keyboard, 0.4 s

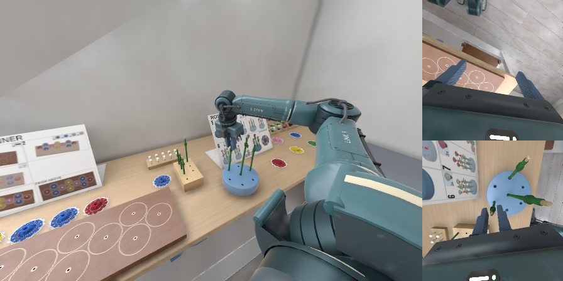R 88 326 524, 18 97 17, 68 0 -73, 20. L -453 288 -89, 0 100 0, -73 0 -68, 110. Base. Head -43 30. Camera 523, 0 50 87, 100 0 0

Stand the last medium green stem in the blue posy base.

R> a31 r39 w8 q9 z7
